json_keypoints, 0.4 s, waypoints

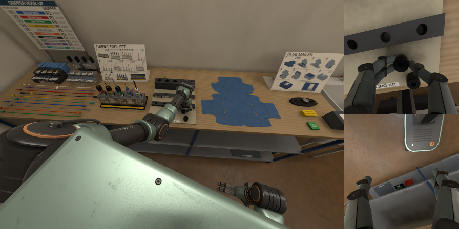R 227 -259 47, 1 0 -100, 1 100 0, 126, tips 0 -75 146, 12 74 147, -12 74 147. L 602 154 40, 0 0 -100, 9 -100 0, 26, tips 0 22 145, 12 -20 147, -12 -21 146. Base. Head 24 57. Camera 117 28 737, 50 23 -84, 41 -91 0
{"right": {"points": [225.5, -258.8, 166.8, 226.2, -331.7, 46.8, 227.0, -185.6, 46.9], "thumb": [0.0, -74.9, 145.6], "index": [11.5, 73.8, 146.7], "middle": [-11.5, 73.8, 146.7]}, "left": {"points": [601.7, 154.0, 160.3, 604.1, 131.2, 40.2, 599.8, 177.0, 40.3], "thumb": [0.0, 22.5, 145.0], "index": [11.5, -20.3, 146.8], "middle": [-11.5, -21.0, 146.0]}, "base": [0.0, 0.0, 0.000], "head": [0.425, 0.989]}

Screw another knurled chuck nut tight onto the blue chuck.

{"right": {"points": [225.3, -258.6, 166.9, 225.9, -331.7, 46.9, 226.7, -185.6, 46.9], "index": [11.5, 73.6, 146.8], "middle": [-11.5, 73.6, 146.8]}, "left": {"points": [600.0, 169.0, 203.6, 608.4, 150.1, 84.4, 603.0, 180.7, 83.2], "thumb": [0.0, 2.6, 137.1], "index": [11.5, -2.3, 140.8], "middle": [-11.5, -7.0, 141.0]}, "head": [0.423, 0.989]}
